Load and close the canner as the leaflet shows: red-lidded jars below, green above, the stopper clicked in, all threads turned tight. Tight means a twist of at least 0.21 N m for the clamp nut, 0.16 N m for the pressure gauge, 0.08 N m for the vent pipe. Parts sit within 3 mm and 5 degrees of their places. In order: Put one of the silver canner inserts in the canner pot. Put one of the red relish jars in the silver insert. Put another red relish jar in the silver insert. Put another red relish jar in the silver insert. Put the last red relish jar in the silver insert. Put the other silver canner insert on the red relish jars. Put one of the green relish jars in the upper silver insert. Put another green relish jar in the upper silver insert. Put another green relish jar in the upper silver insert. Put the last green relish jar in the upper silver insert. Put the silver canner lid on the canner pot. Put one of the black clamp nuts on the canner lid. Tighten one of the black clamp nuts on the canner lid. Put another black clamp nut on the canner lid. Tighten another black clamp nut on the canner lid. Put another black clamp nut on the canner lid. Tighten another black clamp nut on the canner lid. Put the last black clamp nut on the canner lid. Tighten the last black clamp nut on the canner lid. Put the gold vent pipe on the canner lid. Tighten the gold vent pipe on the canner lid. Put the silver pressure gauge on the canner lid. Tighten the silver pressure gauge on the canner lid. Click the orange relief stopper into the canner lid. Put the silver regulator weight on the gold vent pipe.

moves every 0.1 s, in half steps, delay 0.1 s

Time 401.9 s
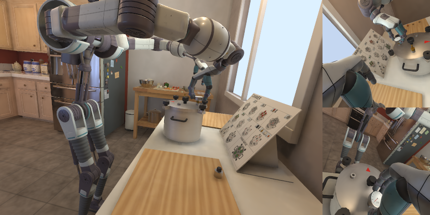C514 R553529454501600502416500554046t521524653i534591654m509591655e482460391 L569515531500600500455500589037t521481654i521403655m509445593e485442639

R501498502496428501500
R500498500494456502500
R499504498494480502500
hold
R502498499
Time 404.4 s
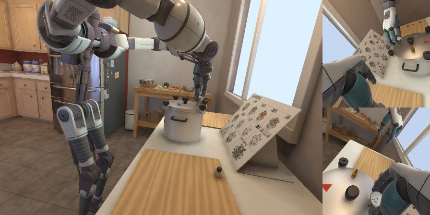C514 R553529454499600500556501583035t521529653i534585654m509586654e457442363 L569515531500600500455500589037t521481654i521403655m509445593e485442639

R499504498499550498500e493422514
R499504498499546498500
R499504498499546498500e500458513
R499504498497546500500e499500498
R499504498497546500500
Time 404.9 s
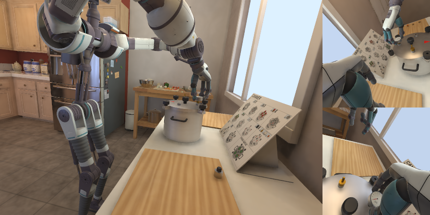C514 R553529455500600500586500550035t521530653i534585654m509586654e456429365 L569515531499600500455500589037t521481654i521403655m509445593e485442639

R499504498497552500500
R500504500497560500500
R500504500497564500500
R498504501496572498500
R498504501494586500500e551500551
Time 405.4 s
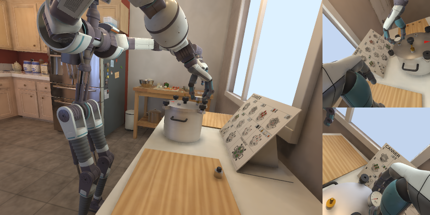C514 R553529455500600501600500495035t521530653i534586654m509586654e461432369 L569515531500600500455500589037t521481654i521403655m509445593e485442639

R500504500496598501500e563494572
R500504500496606501500e572498586
R500502500496610501500
R500502500494612502500e571518594
R500502500494602502500
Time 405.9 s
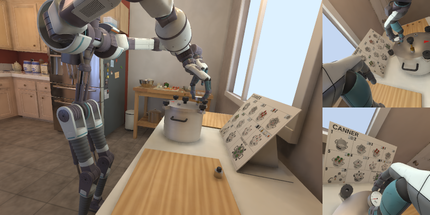C514 R553529455501600502551501414035t521530653i534585654m509586654e477433389 L569515531500600500455500589037t521481654i521403655m509445593e485442639

R498502501494576502500e541518565
R498502501495548504500
R500502500497522503500
hold
hold
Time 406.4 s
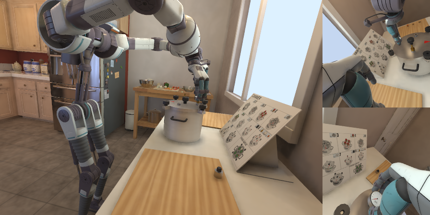C514 R553529455501600500513500401035t521530653i534585654m509586654e483436398 L569515531500600500455500589037t521481654i521403655m509445593e485442639

hold
R498502501500496503500t501508499i499496499m500496499
R498502501500492503500t500501500i500499500m500499500
R498502501500488500500t500499500i500501500m500501500
R498502501500486500500
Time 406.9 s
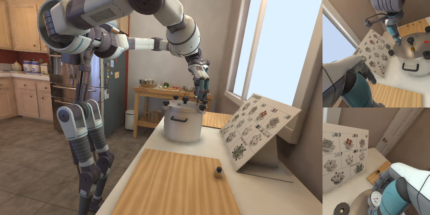C514 R553529455500600500518500402037t522529653i534587655m509587655e483436397 L570515531500600500455500589037t521481654i521403655m509445593e485442639

R500500500500480500500t499499500i500501500m500501500
R500500500500472500500m500501500
R500500500500458500500t499496500i500503500m500504500e480484473
R499500498503442500500t500497500
R499500498503418500500e454480436
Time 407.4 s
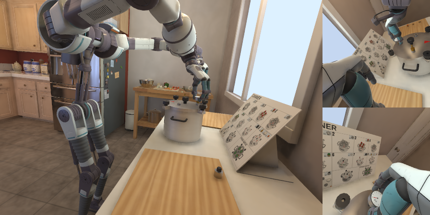C514 R553529456500600499550500414044t521525653i534590655m509591655e478433391 L570515531500600500455500589037t521481654i521403655m509445593e485442639

R497504497503400500500
R499500498504392499500e431494412
R499498498504392499500
R500498497504400499500e434502427
R500502497506408500500e447496446
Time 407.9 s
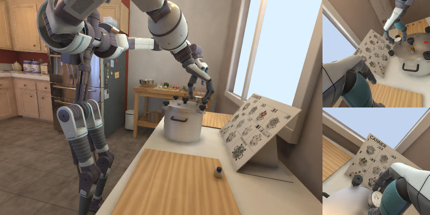C514 R553529455499600498600500492045t521525653i534591655m509591655e463431371 L569515531500600500455500589037t521481654i521403655m509445593e485442639

R502498499506420500500e463480468
R502500499506438500500
R503498497504452499500e485488492
R503496497503456500500
R502496499503456500500e494514490
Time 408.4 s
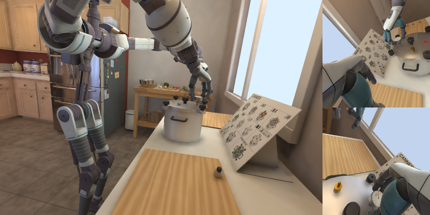C514 R553529455501600498587500549045t521525653i534591655m509591655e457427367 L570514531500600500455500589037t521481654i521403655m509445593e485442639

R500504500504454502500e495556475
R503504497504452502500
R505496496503452500500
R502498499501454502500
R498500501501452502500
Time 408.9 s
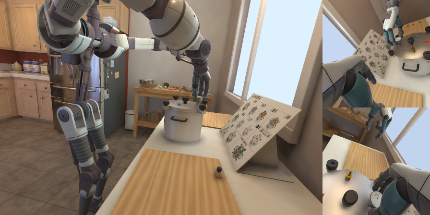C514 R553529454501600499558500581045t521525653i534591655m509591655e456442362 L570515531500600500455500589037t521481654i521403655m509445593e485442639

R498500501503442500500e516562507
R500500500501432502500
R503500500501428502500e541548533
R503502500500416503500
R504500502500402503500e569534573
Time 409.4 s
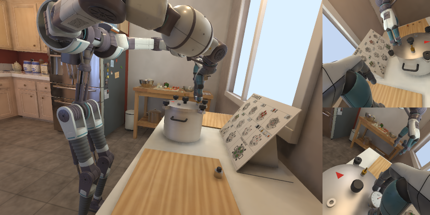C514 R553529454501600500497500600045t521525653i534591655m509591655e465457368 L569515531500600500455500589037t521481654i521403655m509445593e485442639

R504496502500394503500
R503498503498392501500e576508600
R500502503497390503500
R501498502496394501500e564490601
R503498503496416501500
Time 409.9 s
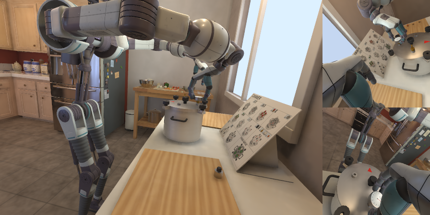C514 R553529454501600502414500551045t521525653i534591655m509592655e482460392 L570515531500600500455500589037t521481654i521403655m509445593e485442639

R501498502494442502500
R499500498494468502500
hold
hold
hold
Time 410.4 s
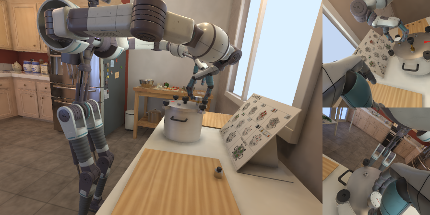C514 R553529454500600500403500525045t521525653i534591655m509591655e486459399 L569515531500600500455500589037t521481654i521403655m509445593e485442639

R500502500498504501500t500502500i500498500m500499500
R501500502500508500500t500506500i500495500m500495500
R500500500500510500500i500495500e498494491
R499500498500514500500t500505500i500495500m500495500
R499500498500520500500t501500500i500499500m500499500
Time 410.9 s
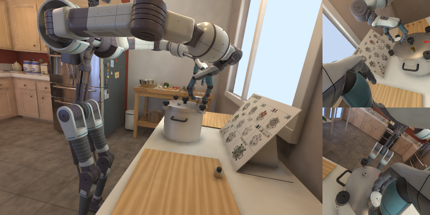C514 R553529455500600500405500532038t520529653i534587655m509587655e486459398 L569515531500600500455500589037t521481654i521403655m509445593e485442639

R502500499500528500500t502505499i499498499m500498499
R502502499500542500500t502510498i499496499m500496498
R499502498500560500500t502513497i499493498m500494498e470502449
R499500498499582498500
R499500498500600497500t501512498i499493499e438496408
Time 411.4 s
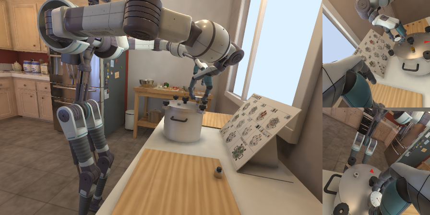C514 R554529454500600498432501573036t521530653i534586654m509586654e479460387 L570515531500600500455500589037t521481654i521403655m509445593e485442639

R497500497502608499500
R496502498503608497500e422482407
R497502500503600497500
R497502500503590497500e437462438
R498504501503580497500
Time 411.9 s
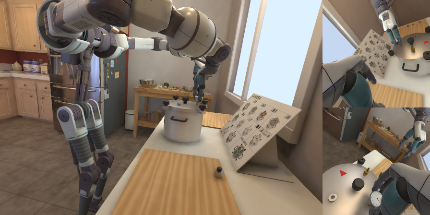C514 R553529454499600499520501598036t520530653i534586655m509586654e462453366 L569515531500600500455500589037t521481654i521403655m509445593e485442639

R498504501500568497500
R498504501500558497500t503513498e476442487
R498504501499556498500
R498504501499554498500
R498504501499550498500
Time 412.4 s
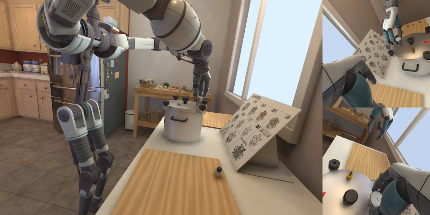C514 R553529454500600499570501572036t520529653i534586655m509586654e456437363 L569515531500600500455500589037t521481654i521403655m509445593e485442639

R497504500500548500500e499458511
R497506503500548500500e500496500
R498506501499548498500e502514496
R498506501497554500500
R497504503497560500500
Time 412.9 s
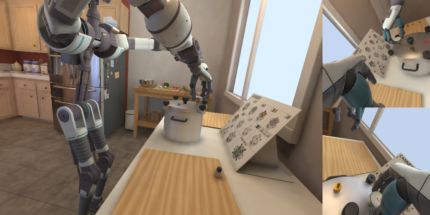C514 R553529454499600501595501532035t521530653i534586655m509586654e457433364 L569515531500600500455500589037t521481654i521403655m509445593e485442639

R498504504496564498500
R500506503496576498500e538504536
R500506503497590500500
R500504503496602501500e567500574
R501504504494608500500e575500589
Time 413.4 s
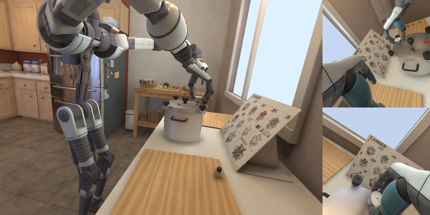C514 R553529455500600502590501457036t521530653i534586655m509587654e467435375 L569515531500600500455500589037t521481654i521403655m509445593e485442639

R503504503494610500500e574506595
R501502502494610502500
R501502502494596502500e558524582
R501502502494572502500
R501502502496544501500
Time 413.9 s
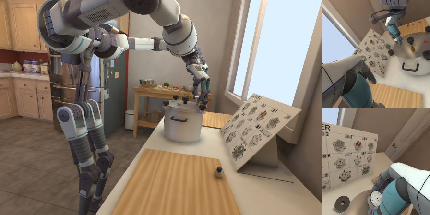C514 R553529455501600501522501402036t521530653i534586655m509587654e482439394 L570515531500600500455500589037t521481654i521403655m509445593e485442639

R500502500496520501500
hold
R500502500498500501500
hold
hold
R500502500500496500500t502510498i499494499m500495499
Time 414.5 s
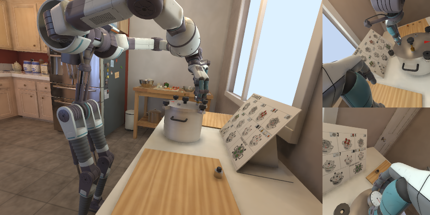C514 R553529455500600500513500401036t521530653i534586655m509587654e483440396 L569515531500600500455500589037t521481654i521403655m509445593e485442639

R500502500500492500500t501504499i500498499m500498499
R500502500500490500500t500499500i500501500m500501500
R500502500500486500500
R502502499498480501500t499499500m500501500e492488491
R500502500500472500500t499499500i500501500m500501500
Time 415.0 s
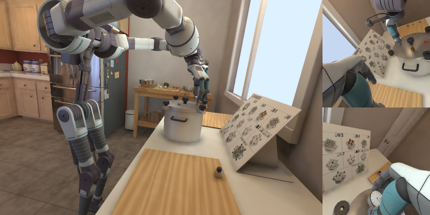C514 R553529455500600500523500403039t522529654i534588655m509588654e482439394 L569515531500600500455500589037t521481654i521403655m509445593e485442639

R500500500500458500500t499498500i500503500m500503500
R499500498501442502500t500496500i500504500m500505500e470484458
R499500498503420500500m500504500e456480438
R499500498504402499500m500501500
R496504498503396500500m500499500e432496413
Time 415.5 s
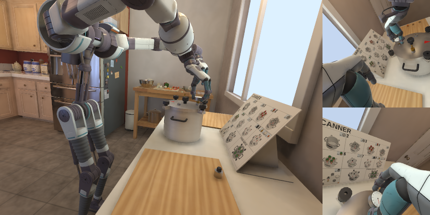C514 R553529456499600499571500430047t521525653i534592655m509593654e473435381 L570515531500600500455500589037t521481654i521403655m509445593e485442639

R499498498504396499500i500499500e429494419
R502496499504402499500
R499502498506410500500e446506441
R502500499506422500500e460486465
R503498497506438500500e475476482
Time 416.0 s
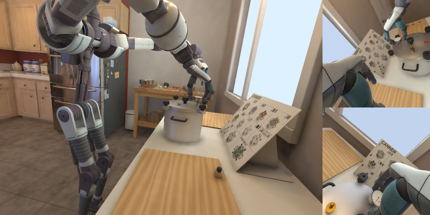C514 R553530455500600498599501513046t521524653i534591655m509592654e459433366 L569515531500600500455500589037t521481654i521403655m509445593e485442639

R502498499506448500500
R502500499504450502500
R503496497503450500500e492502494
R503496497504452499500e494530487
R502498499503452500500e494566477
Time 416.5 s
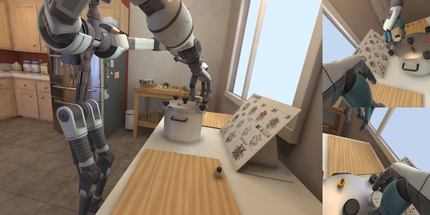C514 R553529455500600498580501560046t521524653i534591655m509592654e456433364 L570514531500600500455500589037t521481654i521403655m509445593e485442639

R499504498503452503500
R502498499504450502500
R503498500503444500500
R501502502501438502500e522558513
R501500502501434502500
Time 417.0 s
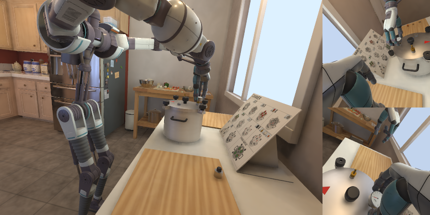C514 R553530454501600499543500590046t521524653i534591655m509592654e458452362 L569515531500600500455500589037t521481654i521403655m509445593e485442639

R504498502501426502500e543544539
R503502500500414503500
R503498500500404503500e569528573
R503498503500398503500
R503498503500394503500e575506599
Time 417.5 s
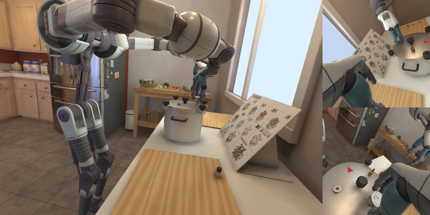C514 R553529454502600500466500594046t521524653i534591655m509592654e473461377 L570515531500600500455500589037t521481654i521403655m509445593e485442639

R503500503497394503500
R503496503497408503500e557490590
R498500504495432504500
R500498500496458501500
R500498500496482501500
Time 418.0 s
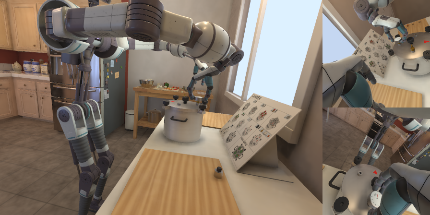C514 R553530455500600501408500540046t521524653i534591655m509592654e485461395 L570515531500600500455500589037t521481654i521403655m509445593e485442639

hold
R499500498
hold
R501500502500502500500t500504500i500495500m500497500
R501500502500506500500t500506500i500494500m500495500
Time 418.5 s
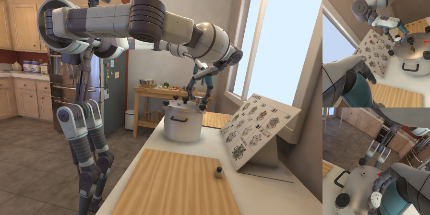C514 R553529454500600500407500536046t521524653i534591655m509591654e485461396 L569515531500600500455500589037t521481654i521403655m509445593e485442639

R500500500500510500500i500494500
R499500498500512500500t500505500i500498500m500495500
R499500498500516500500t500500499m500495500
R502500499500522500500t501502499i499497499m501500500e490496482
R502500499500534500500t501507499i499494499m500499499
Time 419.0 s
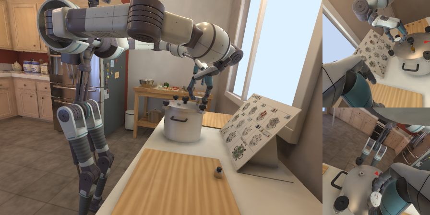C514 R553529455500600500412500547038t520528653i534587655m509586655e484461394 L569515531500600500455500589037t521481654i521403655m509445593e485442639

R500500500500552500500t502512498i499492498m500496498
R499500498500572500500t502514497i499491498m499494498e459502435
R499502498502590499500t501513497i499493498
R499502498500602497500t502514497i499492498e430492407
R497502497502606499500e424480410
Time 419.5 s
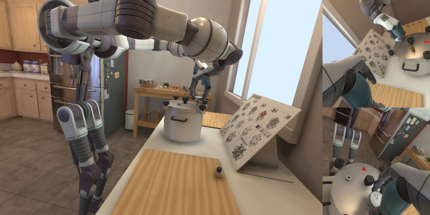C514 R553530454500600498457501590035t521530653i534585655m509585654e472460376 L570515531500600500455500589037t521481654i521403655m509445593e485442639

R497502500503600497500
R497502500503590497500e437466438
R497502500502580499500
R498502501502568499500
R497502503500558497500e476448484
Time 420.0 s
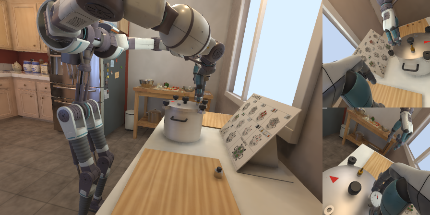C514 R553529454499600499540501592035t520529653i535585654m508585654e458450362 L569515531500600500455500589037t521481654i521403655m509445593e485442639

R497502500500552497500
R498504501499548498500e491436505
R498504501499548498500
R498504501497550500500e501456510
R498504501497550500500
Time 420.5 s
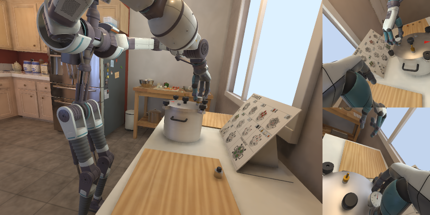C514 R553529454500600500578500563035t520530653i535585654m508586654e456435363 L569514531500600500455500589037t521481654i521403655m509445593e485442639

R498504501499548498500
R498504501499552498500
R497504503497560500500
R498504501497568500500e526502525
R500504503497574500500t505513498i498492499
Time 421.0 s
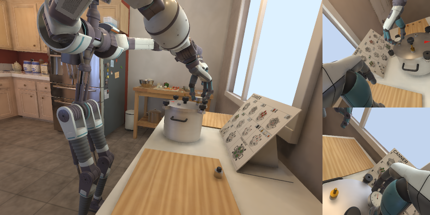C514 R553529455500600501599500516035t519530653i535585654m508586654e459434366 L569515531500600500455500589037t521481654i521403655m509445593e485442639

R500504503496588501500e552498553
R500504503496600501500
R500504503494606500500e572500586
R500504503493606501500
R501502502494606502500e568512594
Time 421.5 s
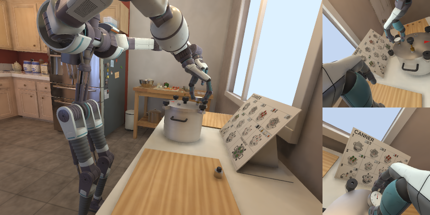C514 R553529455501600502575500433035t521530653i534586655m508586654e474435383 L569515531500600500455500589037t521481654i521403655m509445593e485442639

R501502502494600502500
R501502502494576502500
R501502502497550503500e528514542
R500502500497524503500
hold
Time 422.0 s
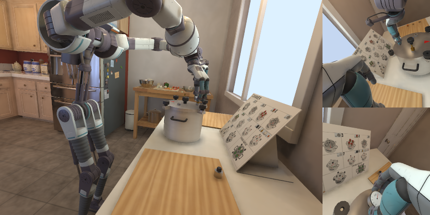C514 R553529455501600501514501401035t521530653i534586655m508586654e483439396 L570515531500600500455500589037t521481654i521403655m509445593e485442639

Rt502513497
hold
hold
R500502500500496500500t501512498i499492498
R500502500500492500500t500505499i499496499m500498499
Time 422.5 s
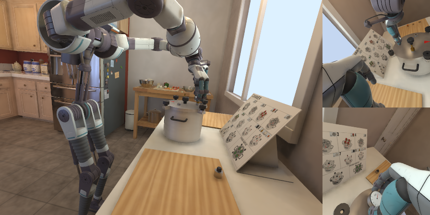C514 R553529455500600500514500401035t522530653i534586655m508585654e483439396 L569515531500600500455500589037t521481654i521403655m509445593e485442639

R500502500500490500500t500499500i500501500m500501500
R500502500500486500500
R500502500500480500500t500499500m500501500
R500500500500474500500i500501500m500501500
R500500500501458502500t500498500i500502500m500502500
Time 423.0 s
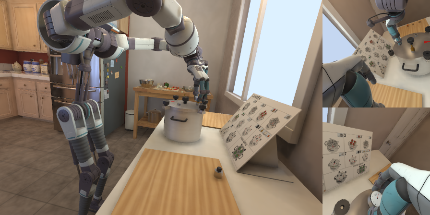C514 R553530455500600500528500404039t522528653i534588655m508587654e481438393 L570515531500600500455500589037t521481654i521403655m509445593e485442639

R500500500501440502500t500496500i500504500m500505500e470482458
R499502498503416500500e453478438
R497500500504396499500t500498500i500503500m500502500
R496502498504390499500e429494409
R497502497504392499500i500500499m501499500
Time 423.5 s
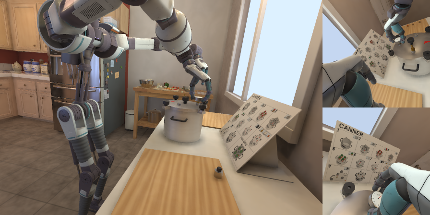C514 R553530456499600499585500448047t522524653i534592655m508592654e469434377 L569515531500600500455500589037t521481654i521403655m509445593e485442639

R500500497504402499500e435502429
R502498499506412500500
R502498499506420500500e461482470
R500500497506434500500
R502496499504448499500i500499500e485484492
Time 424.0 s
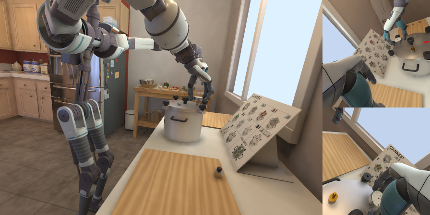C514 R553530455500600498595501530046t522524653i534592654m509591654e457431366 L569515531500600500455500589037t521481654i521403655m509445593e485442639

R502502499503452500500
R503500497504454502500
R503498497504454502500e492552478
R503498500503450500500e494590471
R502502499503450500500e498606476
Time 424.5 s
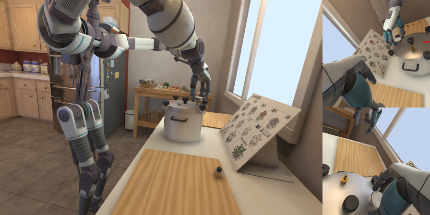C514 R553529455500600499573500569046t522524653i534591654m509591654e456440362 L569515531500600500455500589037t521481654i521403655m509445593e485442639

R500502497503450500500
R502498499501448502500
R501498502501440502500
R501500502501430502500
R503502500500422503500e549542545
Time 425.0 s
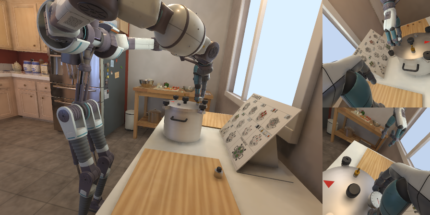C514 R553529454501600500528500596046t522524653i534591654m509591654e460459364 L569515531500600500455500589037t521481654i521403655m509445593e485442639

R504500499500410503500
R503500500500398503500e575520583
R501502502500392503500
R502498506497390503500e579496606
R501500504495408504500e563478594
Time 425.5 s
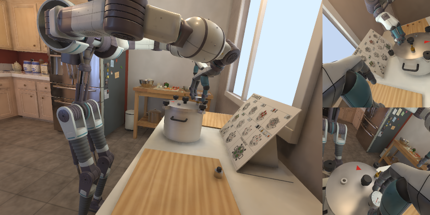C514 R553530454502600502441500581046t522524653i534591654m509591654e478464384 L570515531500600500455500589037t521481654i521403655m509445593e485442639

R501496504495436504500
R500498500496466501500
hold
hold
hold
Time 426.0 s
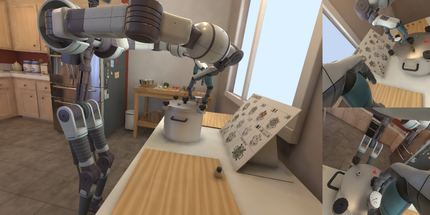C514 R553530455501600501414500550046t522524653i534591654m509591654e483462393 L569515531500600500455500589037t521481654i521403655m509445593e485442639

R500500500498504501500t500501500m500499500
R500500500498508501500t500504500i500496500m500496500
R500500500498512501500t500505500m500495500
R500500500500514500500i500496500m500495500e494494490
R499500498500520500500t500504500i500496500m500495500
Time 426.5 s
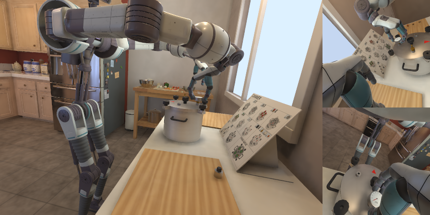C514 R553530455500600499417500556039t522528653i534587654m509587654e482462391 L570515531500600500455500589037t521481654i521403655m509445593e485442639

R499500498500528500500t499500500i499500500m500499500
R500502500500542500500t501506499i499498500m500497499
R502502499502560499500t502513497i499496499m500495498e464500444
R499502498502584499500t502517496i499493498m499492497
R497500497500602497500t502515497e430488410
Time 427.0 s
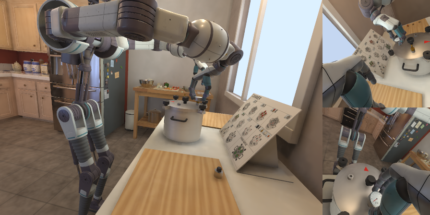C514 R554530454500600499447501585036t522529653i534586654m509586654e474462379 L570515531500600500455500589037t521481654i521403655m509445593e485442639

R496500498502604499500t501516497i499492499m499492498
R497500500502598499500m500492498e431468427
R497502500502586499500
R497502503502572496500
R496502501500564497500e468450474
